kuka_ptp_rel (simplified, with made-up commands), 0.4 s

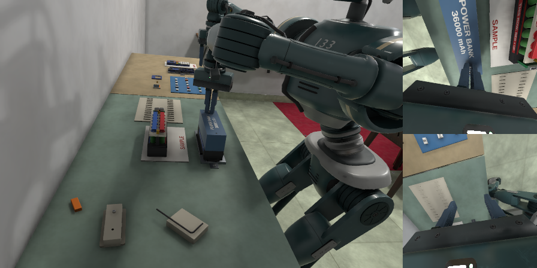R joints 72 92 -53 127 -78 105 -52, 300 -380 181, -1 0 -100, -100 1 1, 64. L joints 100 -4 -97 95 -81 82 -15, 333 -107 101, -1 0 -100, 92 -39 -1, 5. Torso joints 324. Base. Camera 488 665 417, -16 -87 -46, -99 12 11

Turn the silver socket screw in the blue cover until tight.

L: PTP_REL {A1 -0.31, A2 0.28, A3 0.29, A4 0.35, A5 -0.35, A6 0.00, A7 -4.87}
L: GRIP(0.0)
